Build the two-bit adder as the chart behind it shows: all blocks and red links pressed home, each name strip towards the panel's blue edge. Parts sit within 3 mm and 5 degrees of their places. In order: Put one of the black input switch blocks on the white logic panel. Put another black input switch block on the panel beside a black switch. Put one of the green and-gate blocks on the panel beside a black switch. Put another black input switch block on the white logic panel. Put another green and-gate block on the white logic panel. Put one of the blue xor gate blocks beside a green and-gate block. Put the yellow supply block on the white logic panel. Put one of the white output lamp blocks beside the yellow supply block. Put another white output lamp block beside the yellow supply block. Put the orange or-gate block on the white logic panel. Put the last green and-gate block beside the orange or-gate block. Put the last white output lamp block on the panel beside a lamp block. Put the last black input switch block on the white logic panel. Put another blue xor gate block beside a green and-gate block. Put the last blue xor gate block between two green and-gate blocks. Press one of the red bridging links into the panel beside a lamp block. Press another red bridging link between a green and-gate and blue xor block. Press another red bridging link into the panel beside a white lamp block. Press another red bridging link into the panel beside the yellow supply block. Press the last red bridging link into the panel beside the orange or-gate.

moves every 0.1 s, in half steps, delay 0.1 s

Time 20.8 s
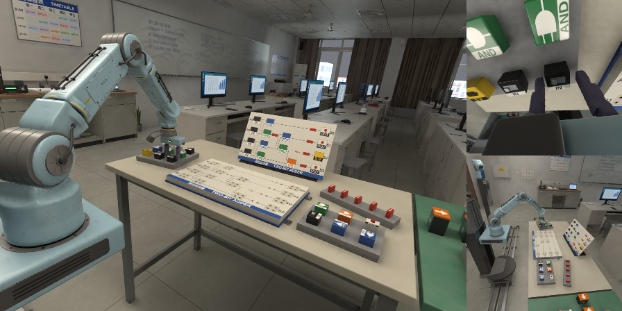C518 R433595518500600499591500459037e414490459

R503500497501500498463
R503500499
R500500500500500500500
hold
R500500500
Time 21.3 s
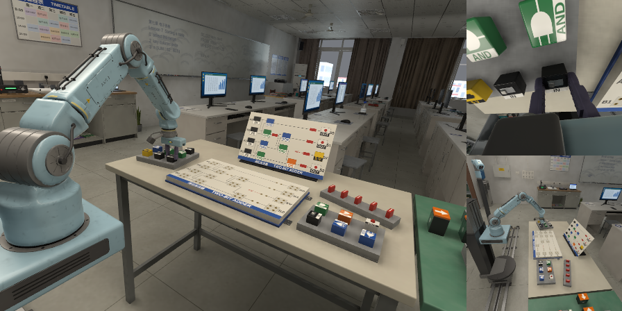C518 R434595517500600499591500459032e414490459

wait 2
R500478500
R503452499
R524434491500504500500
R551432485500506500500
R577450477500508500500
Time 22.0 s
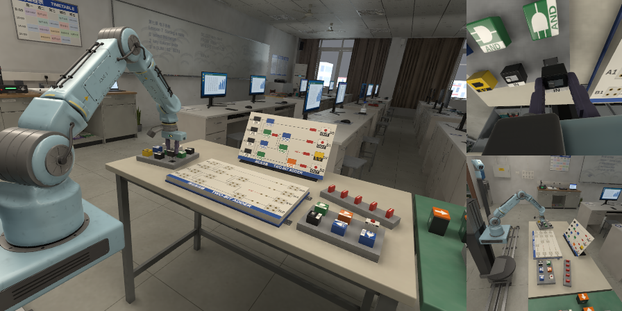C518 R437584516500600500590499457032e416484453

R590472471500510500500
R599492470499510502500
R599504470499510502500
R594520470500510500500
R580530474501510498500
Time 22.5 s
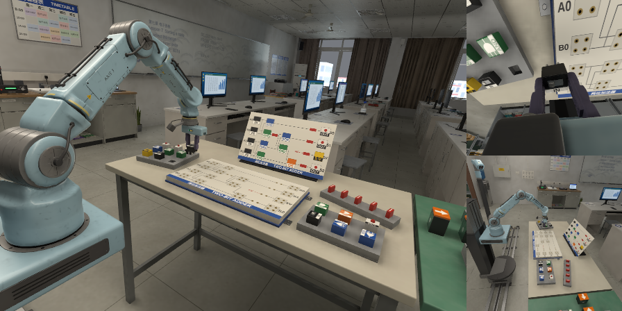C518 R463580508499600499586500449032e429484449

R554536484501508498500
R528536492500508500500
R507520498
R502506501
R500500500
